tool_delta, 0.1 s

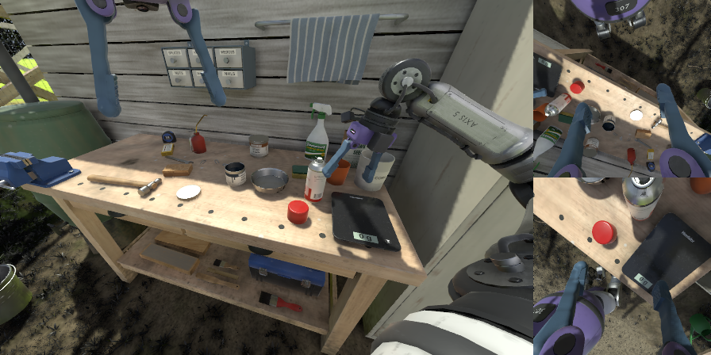R 202 233 377, -21 98 4, 97 21 11, 100. L -115 36 227, 0 100 0, -87 0 -49, 100. Camera 419, 0 54 84, 100 0 0

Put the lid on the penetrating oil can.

R513488536497500495500 L500500501500500500500
